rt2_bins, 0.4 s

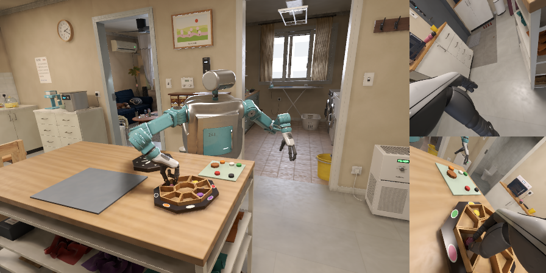R 594 -368 891, 0 0 -100, 29 96 0, 2, tips 15 35 124, 16 59 125, 7 45 63. L 332 387 815, -19 0 -98, -98 0 19, 96, tips 15 12 123, 21 -106 124, 4 -106 125. Base. Camera 1461 -458 1337, -92 26 -28, 28 96 -4

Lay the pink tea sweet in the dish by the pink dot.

0 128 128 127 128 128 128 252 127 121 130 126 136 130 127 127 134 128 128 128 128 128 128 0 128 128 128 128 128 128 128 128 128 128 128 128
